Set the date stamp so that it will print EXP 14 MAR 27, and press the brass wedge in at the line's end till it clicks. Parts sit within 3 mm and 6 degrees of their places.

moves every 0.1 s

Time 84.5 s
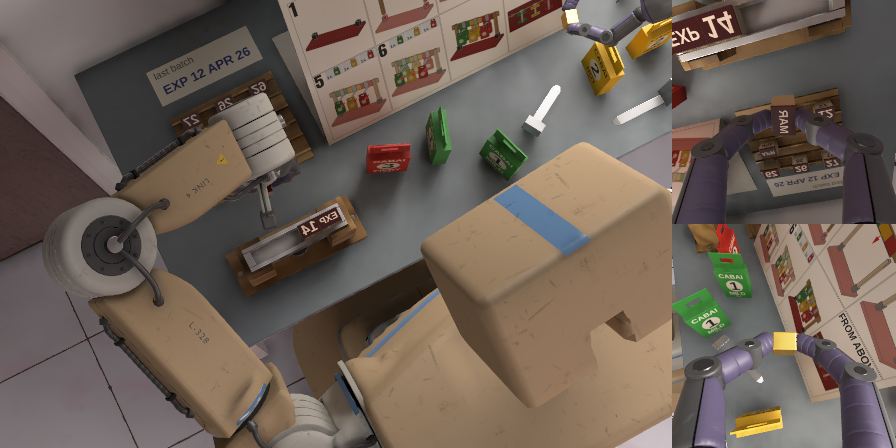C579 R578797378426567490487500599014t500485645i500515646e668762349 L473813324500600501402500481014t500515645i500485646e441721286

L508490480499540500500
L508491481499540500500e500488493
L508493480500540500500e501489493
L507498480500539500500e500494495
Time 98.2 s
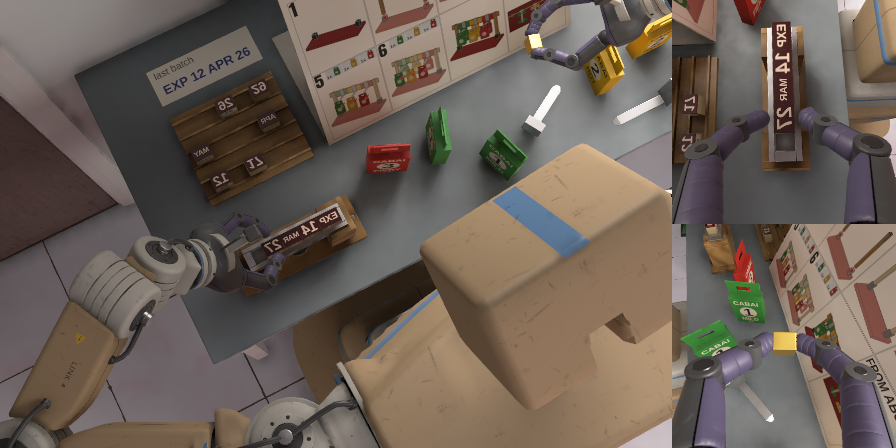C579 R565798370423562485481500598014t500485645i500515646e664767352 L475815303552581527546500411025t500521646i500480646e415758235

R446501463499492508500 L484478494502500496500
R443501461498492508500 L471475489503500493500
R444501462498493507500 L460475485505500490500
R444501462498494506500 L452478483506500487500
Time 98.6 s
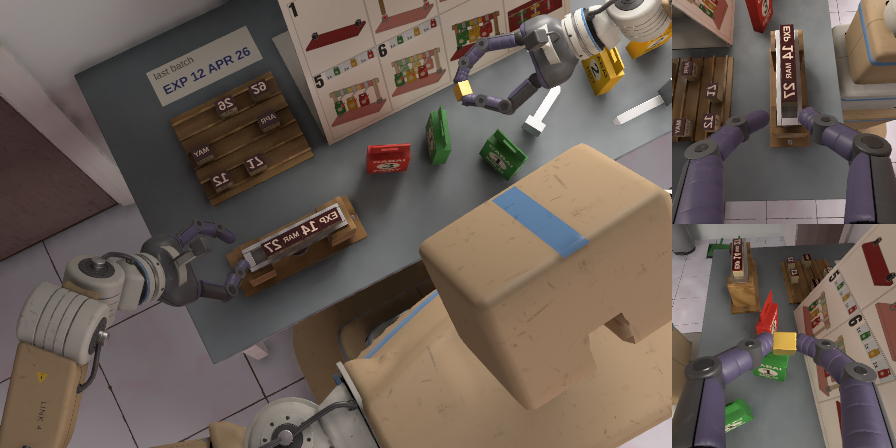C579 R538799352419552473469500595014t500485645i500515646e646782360 L461804298561572532546500411025t500521646i500480646e416754223

R444501463499495504500 L449482482507500487500
R447502465499496503500 L455488484506500488500
R447502464499497502500 L464491487505500490500
R449501465500498502500 L478493492503501494500
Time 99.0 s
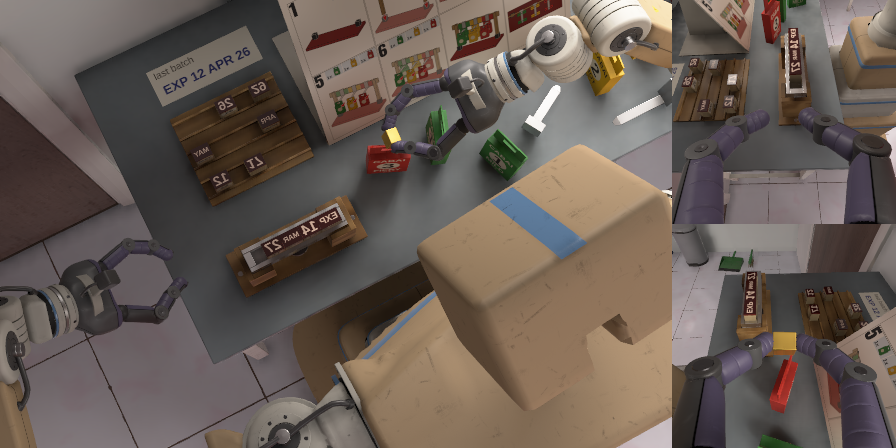C579 R515800336419548468463500593014t500485645i500515646e621792364 L443799292572558538547500412025t500521646i500480646e418752215

R448501464500498501500 L491496496
R448501465500498501500
R448502465500498500500 L502499500
R451505465501497498500 L502499500500500500500
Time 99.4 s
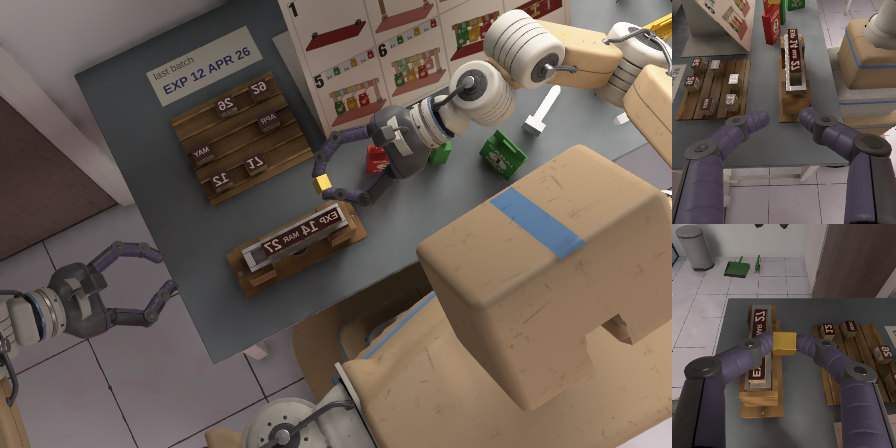C579 R492801320420548464459500591014t500485645i500515646e595795360 L441799292573557538546500411025t500521646i500480646e418752216

R456509467502498495500
R463513469504498492500
R470516472506498489500
R475517475506498488500
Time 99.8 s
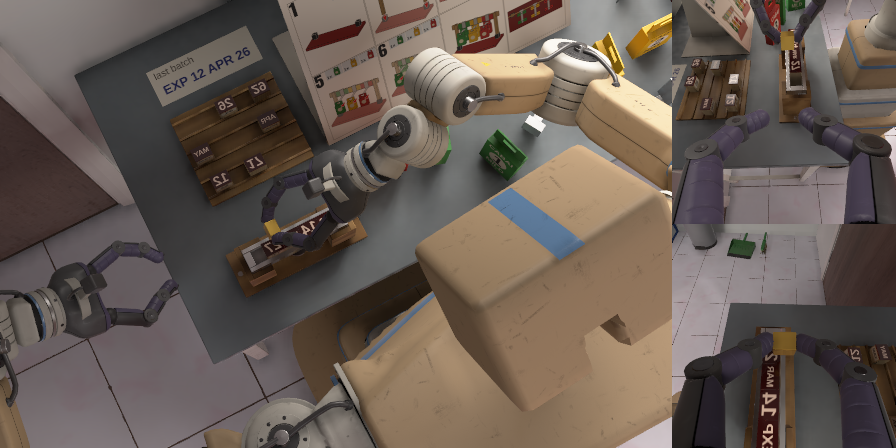C579 R476807307429561465455500589014t500485645i500515646e573789352 L441799292573557538546500411025t500521646i500480646e418752216

R479517477506498488500
R486512484505499491500
R494505493
hold
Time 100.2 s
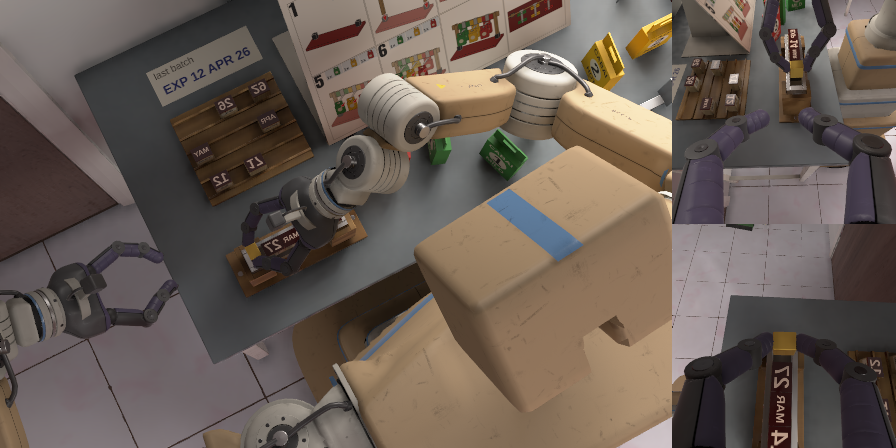C579 R471812301436570467454500589014t500485645i500515646e561782346 L441799292573557538546500411025t500521646i500480646e418752216

R502498500
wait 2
L502498499
hold
R502498500
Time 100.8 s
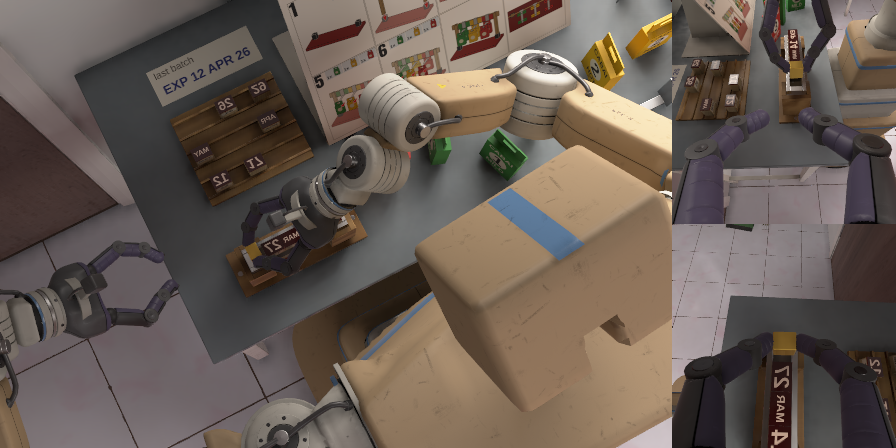C579 R471812301436569467454500589014t500485645i500515646e561782346 L442799292573557538546500411025t500521646i500480646e418752216

hold
hold
R502502500 L502499499
R502507500500501500500
R502508499e502502501
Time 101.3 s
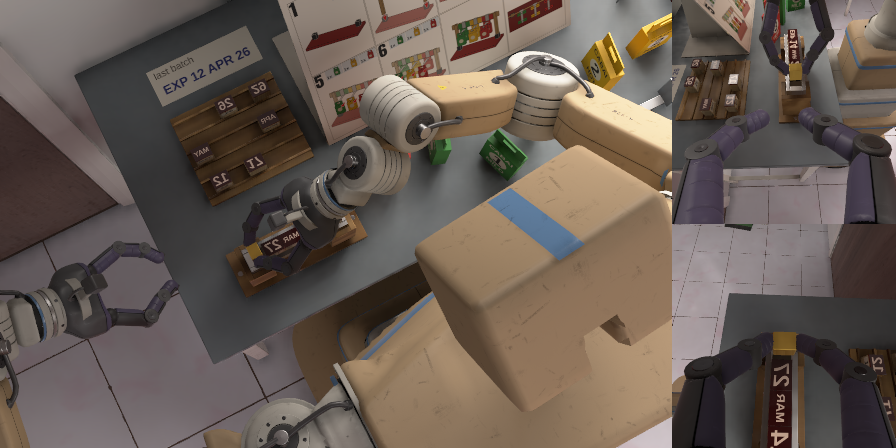C579 R471814302436569468455500589014t500485645i500515646e562784346 L442799292573557538546500411025t500521646i500480646e418752216

R503507499
R504505501 L502498500
R504504501
R503503501
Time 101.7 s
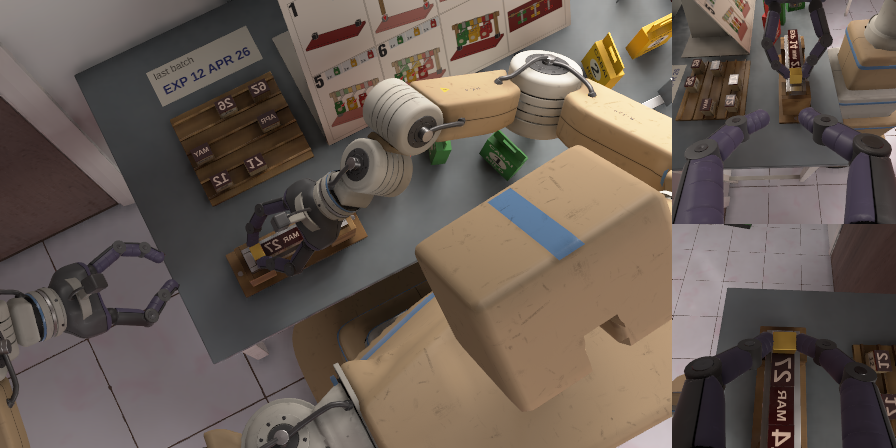C579 R472817302436569468455500589014t500485645i500515646e563785347 L442799292573557538546500411025t500521646i500480646e418752216

R503503500
R502504500
R501505500
hold
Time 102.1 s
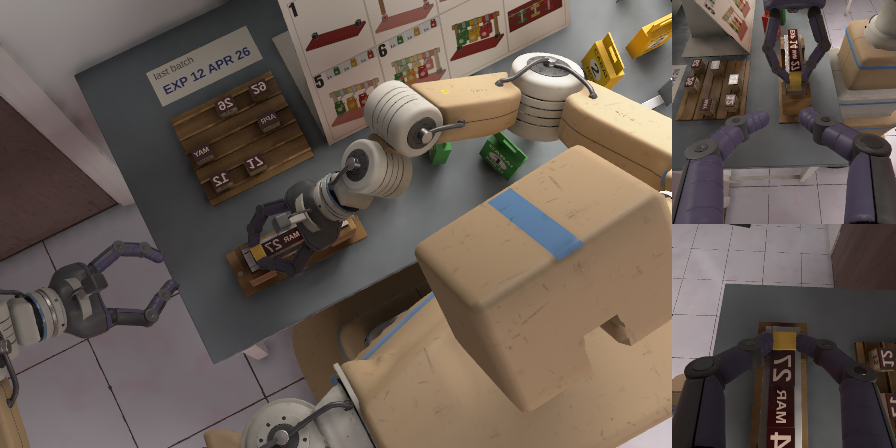C579 R472819302436569468455500589014t500485645i500515646e564786347 L442799292573557538546500411025t500521646i500480646e418752216

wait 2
R502499499t500510496i500484494
Rt500501500i500499500
Rt500498500i500502500
Rt500496500i500503500
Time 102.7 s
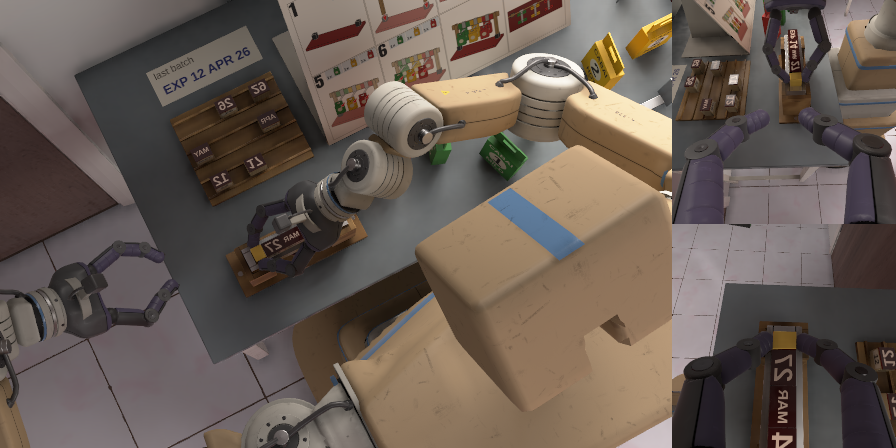C579 R472820302436569468455500589016t500484646i500517647e564787346 L442799292573557538546500411025t500521646i500480646e418752216

hold
hold
Ri500502500
Rt500499500
hold
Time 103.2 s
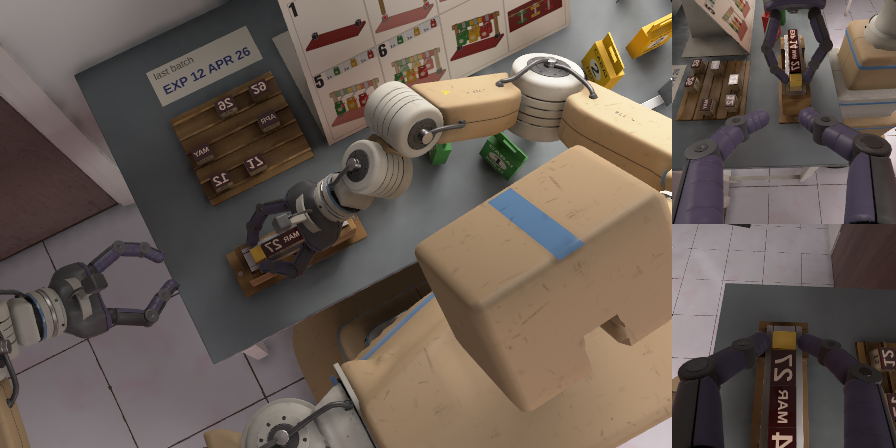C579 R472819302436569468455500589024t500480646i500520647e564787347 L442799292573557538546500411025t500521646i500480646e418752216

Rt500499500e498491505
Re498485510
R501496500
R501491500
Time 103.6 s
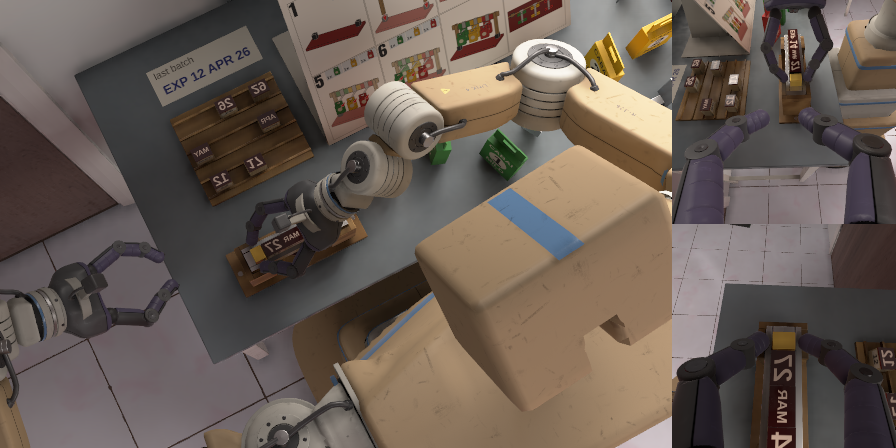C579 R472819302436569468455500589025t500479646i500520647e564783349 L442799292573557538546500411025t500521646i500480646e418752216

R500487499501500498500
R500486499503500494500i500499500
R500489499503500494500t500504500i500495500
R501494499
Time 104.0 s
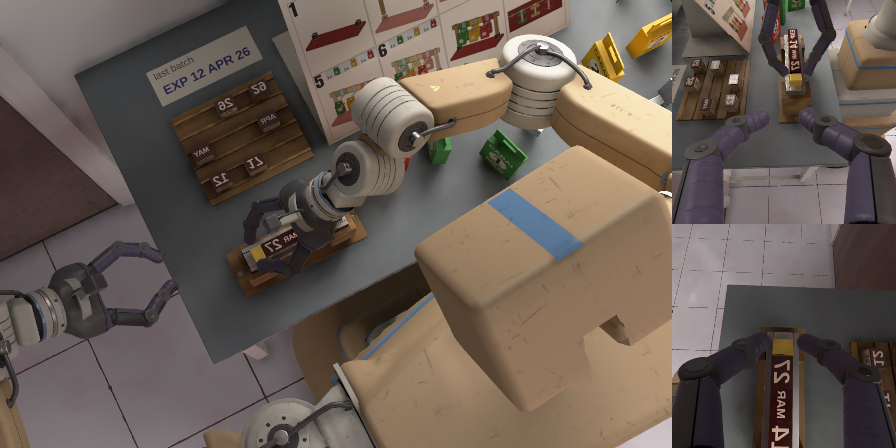C579 R472815302440574470455500589023t500480646i500519647e559776348 L442799292573557538546500411025t500521646i500480646e418752216

Rt500504500i500495500
Rt500504500i500495500
Rt500504500i500495500
Rt500504500i500495500
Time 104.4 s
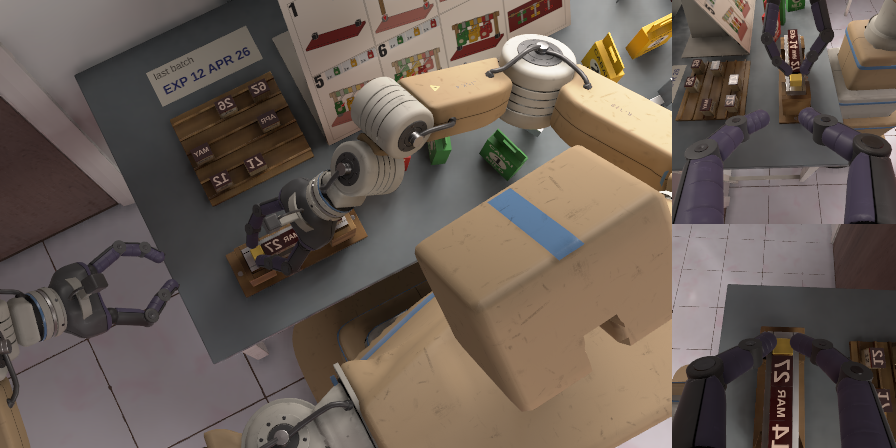C579 R472814302440574470455500589009t500486646i500512647e559776348 L442799292573557538546500411025t500521646i500480646e418752216

Rt500504500i500495500
Rt500504500i500495500
Rt500504500i500495500
Rt500504501i500495500
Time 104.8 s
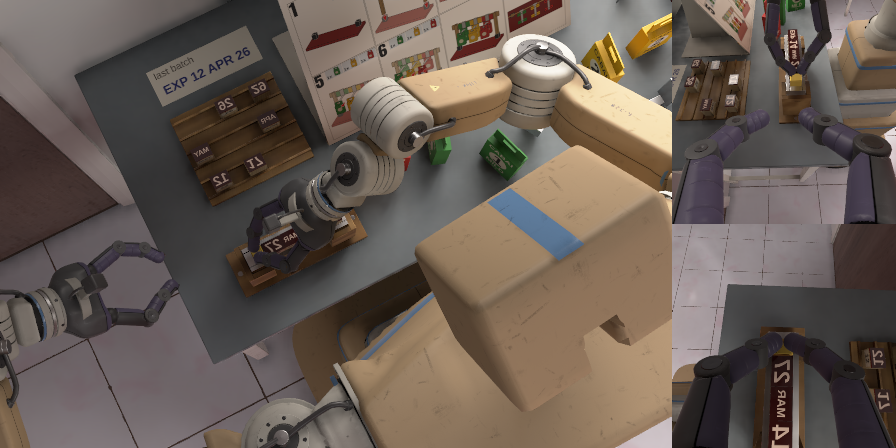C579 R472814302440574470455500589000t500491646i500507647e559776348 L442799292573557538546500411025t500521646i500480646e418752216

R502500499t500504501
R502503499t500503499i500494498
R502505500t500511494i500483491
R502505500t500504498i500493497
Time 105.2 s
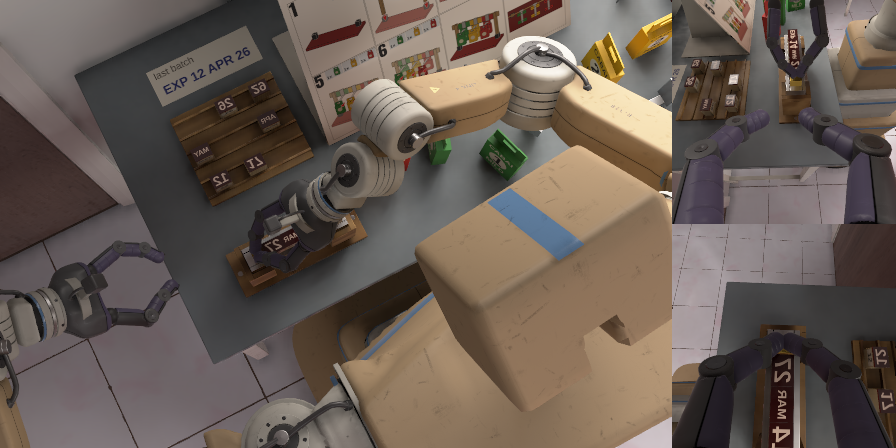C579 R472816302440574470455500589000t500493646i500505647e559777348 L442799292573557538546500411025t500521646i500480646e418752216

R502504500
R502505500t500509496i500487494
R502506500t500518490i500474484
R502508500t500526484i500463473
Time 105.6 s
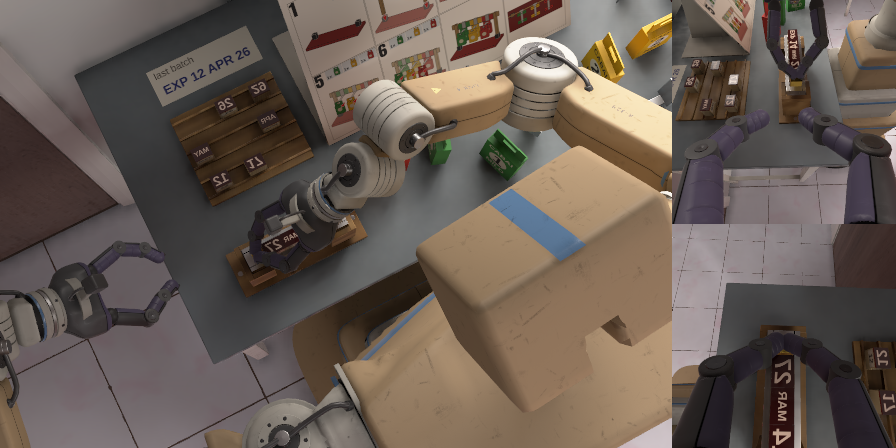C579 R472816302439574470455500589000t500493646i500505646e560778348 L442798292573557538546500411025t500521646i500480646e418752216

R503509501
R503510501
R503510500i500464474
hold
hold
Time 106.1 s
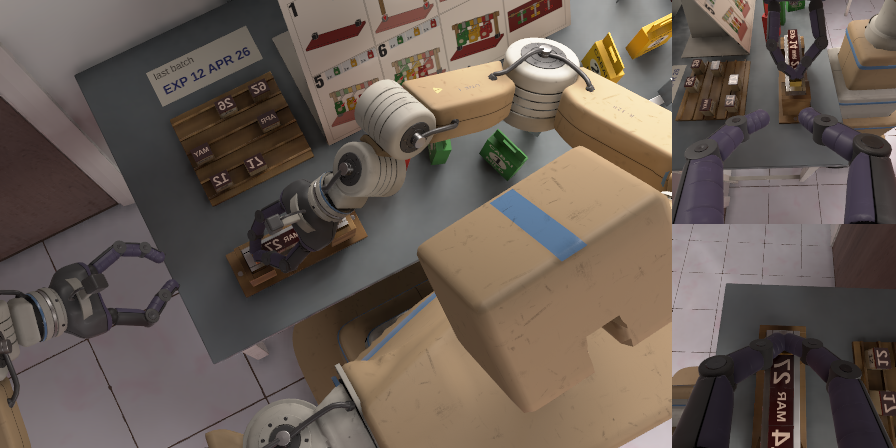C579 R472817302439573469455500589000t500495645i500504646e560778348 L442799292573557538546500411025t500521646i500480646e418752216

R503501500500500500500t500524486i500465475
R504491501498500503500t500516491i500475484
R508479502497500507500t500497499i500500497
R513471504496500510500t500494501i500507500
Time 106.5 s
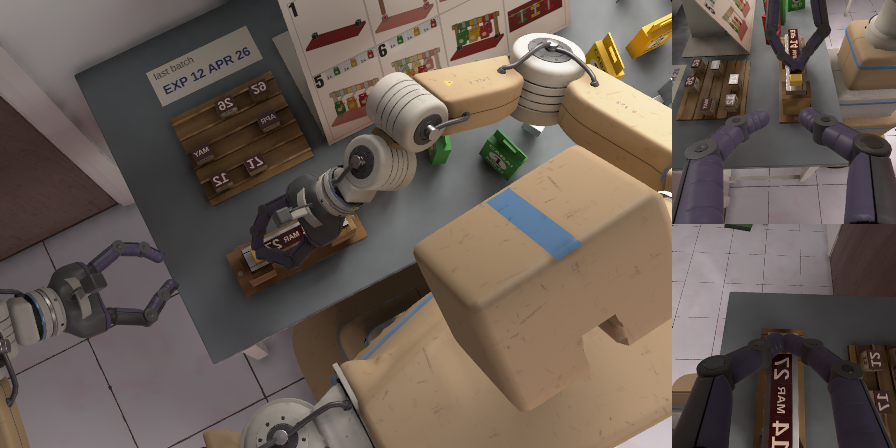C579 R473813302435569468455500589000t500493645i500505646e563780350 L441799292573557538546500411025t500521646i500480646e418752216

R519471508495500511500t500482501i500519501
R523474510494500511500t500493501i500509501
R522478510495499510500t500486500i500516501
R518483508496499508500t500480500i500521500
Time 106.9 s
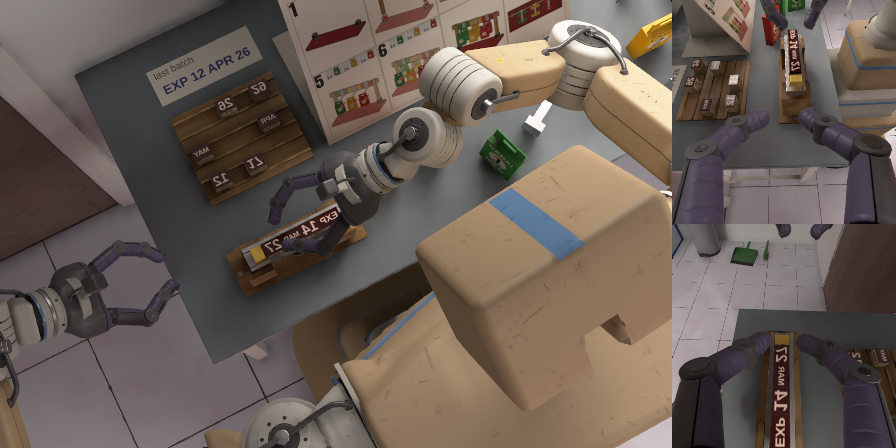C579 R481802306426556463455499589022t500480646i500518646e575786357 L442798292573557538546500411025t500521646i500480646e418752216

R510490503t500481500
R504496501499500502500
hold
Ri500502500
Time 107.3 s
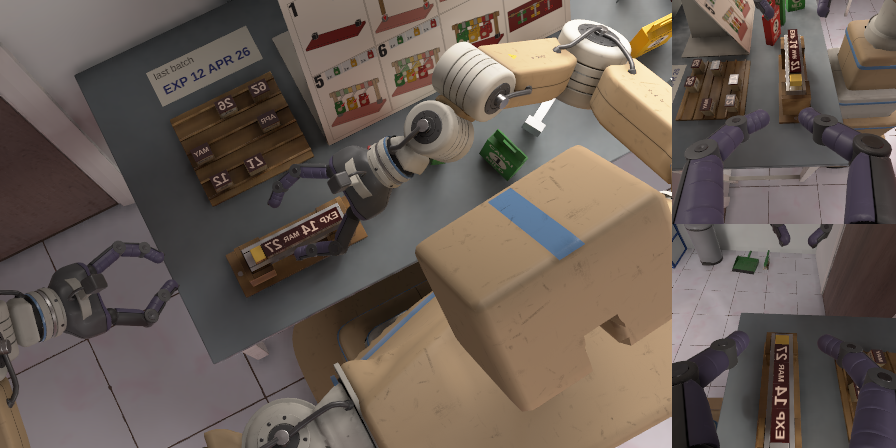C579 R483799308423552462455500589059t500461646i500537646e579788358 L442799292573557538546500411025t500521646i500480646e418752216

hold
R501499499
hold
hold
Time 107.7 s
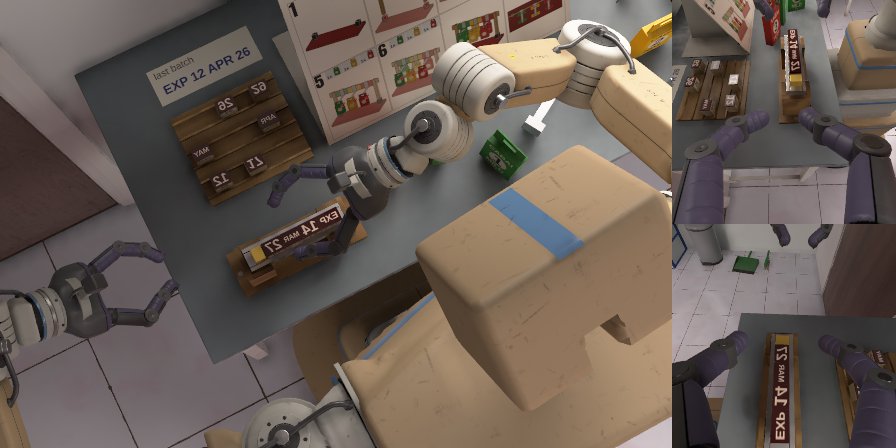C579 R483799307423552461455500589060t500461646i500538646e579788358 L442799292573557538546500411025t500521646i500480646e418752216

hold
hold
hold
hold
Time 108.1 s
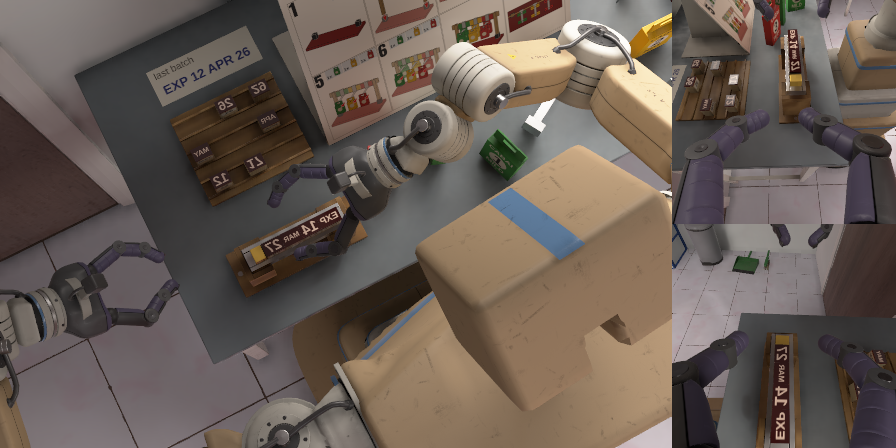C579 R483799307423552461455500589060t500461646i500538646e579788358 L442799292573557538546500411025t500521646i500480646e418752216

done
